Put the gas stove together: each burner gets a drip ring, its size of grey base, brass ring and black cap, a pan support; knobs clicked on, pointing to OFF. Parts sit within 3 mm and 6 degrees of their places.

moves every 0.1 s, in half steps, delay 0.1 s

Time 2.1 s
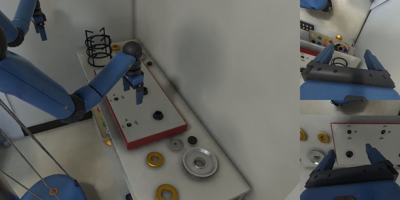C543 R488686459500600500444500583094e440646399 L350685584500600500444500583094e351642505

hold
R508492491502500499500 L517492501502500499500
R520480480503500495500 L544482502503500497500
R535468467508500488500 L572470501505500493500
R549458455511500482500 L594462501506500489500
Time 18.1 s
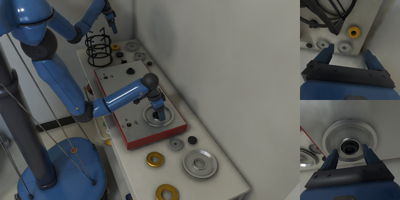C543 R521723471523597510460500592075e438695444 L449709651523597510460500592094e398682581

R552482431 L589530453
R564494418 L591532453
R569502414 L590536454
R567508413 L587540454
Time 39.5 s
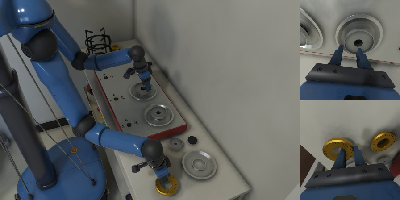C543 R522736392523597510460500592027e440694422 L504717515523597509465500594051e417685525

R481460601 L477496605500530500500
R480464599 L478498606500534500500
R481466598 L478498606501538502500
R481466598 L477496605501540502500
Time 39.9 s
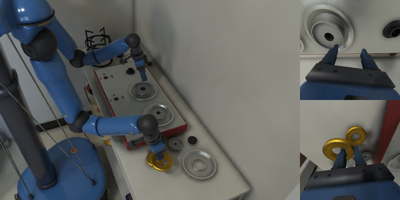C543 R518728414523597510460500592027e433696430 L499716538525597502489500599070e411689535

R481464601 L478496603500542500500
R481464601 L477498605500546500500
R481464601 L477498605502548499500
R481464601 L477496605502548499500
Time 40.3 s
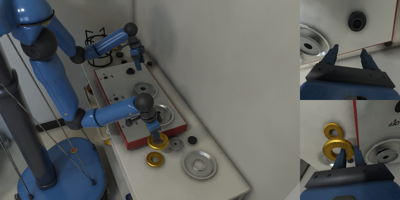C543 R514720436523597510461500592027e429698435 L495715561524597494523501597070e409690545

R483466599 L475496603501548502500
R481472601502500499500 L475496603501550502500
R481476604 L477496605503550500500
R481484604 L475496606502550499500
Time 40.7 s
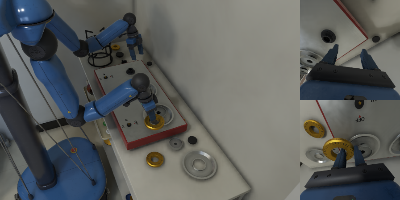C543 R509713461523597510461500592027e429698440 L489715587520597485561500579070e412685559

R482490605 L474496604500550500500
R481492606502500499500 L474496604500550500500
R480492605 L467496603504550499500
R480492605 L448496590509548495500
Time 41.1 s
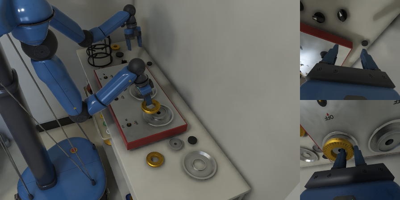C543 R506712481524597510461500592027e430697444 L484714608514597479584500555070e415679570

R481492604 L428496576515544490500
R480490602 L417496569521542487500
R478492603498498501500 L414498566522540489500
R478494603 L422504560519536494500
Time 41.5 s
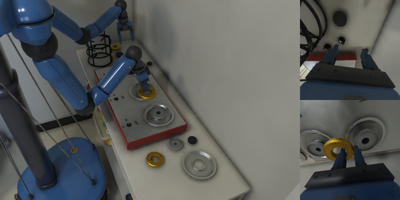C543 R501710507523597509461501592027e435694456 L465713627515598487597487519070e406680577

R480500596 L437518546510532502500
R488514571 L463544524492528515500
R492526546 L481568503474524525500
R495524525 L493574495479520521500
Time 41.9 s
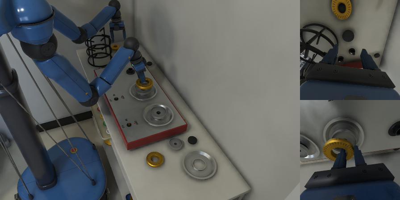C543 R498712523523597509460501592027e437691464 L456721633506598483600494500070e404680580

R499516511 L498572494492518509500
L497554497498512501500
L497528500
R497498497 L498508501
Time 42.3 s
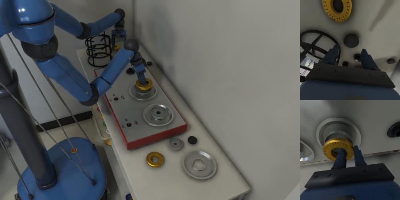C543 R498716526523597510460500592027e437691464 L456735633497597475599500489070e408675584

L500502500
hold
hold
R497500497 L503516497
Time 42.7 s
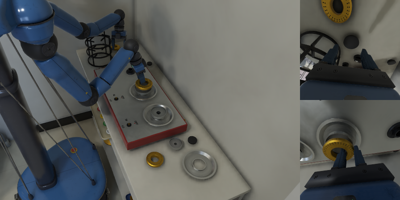C543 R497716525523597510460500592027e436691464 L456735633497597475599500489070e408675584

R493504495 L503532495
R495508497 L502532496
R497510500 L500528500
R498512501 L500524500
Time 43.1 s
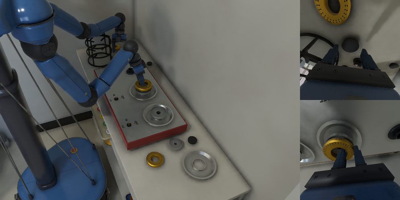C543 R497717525523597510460500592027e436692463 L456741632497597475599500489070e409675584

R500514500 L500520500
R500510500 L500512500
R499504498
R499500498
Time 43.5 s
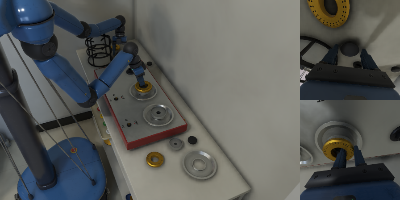C543 R497720525523597510460500592027e435692463 L456745632497597475599500489070e409674585

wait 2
R500500500500500500511 L499500498500500500460
L499498498500500500460
L500498500500500500460
hold
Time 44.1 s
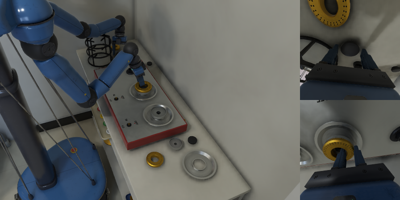C543 R497720525523597510460500592031e435692462 L456745632497597475599500489069e409674585

L500500500500500500460
L500500500500500500490
R500488497 L502486496500500500490
R502464496 L508462485500500500490
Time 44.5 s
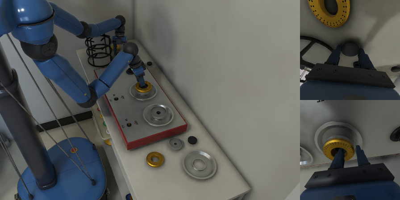C543 R497720525523597510460500592038e435692463 L456745632497597475599500489054e409674585

R511458480500502500540 L520442465502496499500
R529472454500502500540 L533436440500490500500
R544488428500504500540 L541442422500484500500
R553496412500504500540 L548450411502482499500
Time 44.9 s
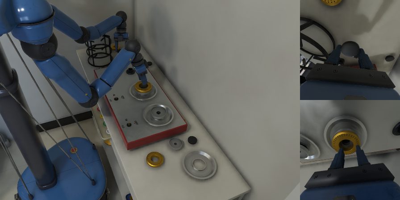C543 R501713518523597509461500592038e437692462 L461733623499597476600500494054e408678579

R558498408500504500540 L551458409503482495500
R559500406500506500530 L553462412506480489500
R558500408500506500500 L553464412504478489500
R556504409500506500500 L551468409501476492500
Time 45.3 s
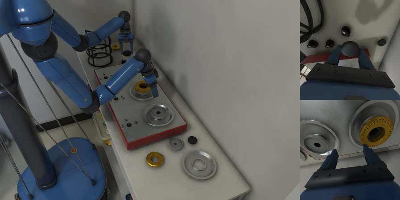C543 R514713497523597509465500594078e440693455 L473724603508598481599494509054e408685567

R558506408499508498500 L551474406496474495500
R558508405499508498500 L551478406494474500500
R558508405500508500500 L547476404494474500500
R558508408500508500500 L540478399494474500500
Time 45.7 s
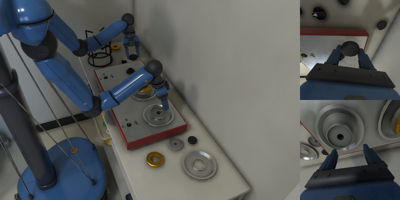C543 R528715474523597508471499596079e446692447 L485717579514597481595492531054e410687556

R556510409499508498500 L533480397494474502500
R558510408499508498500 L527482397494474502500
R556514409500508500500 L523482395494476502500
R556518409500506500500 L523482395495476504500
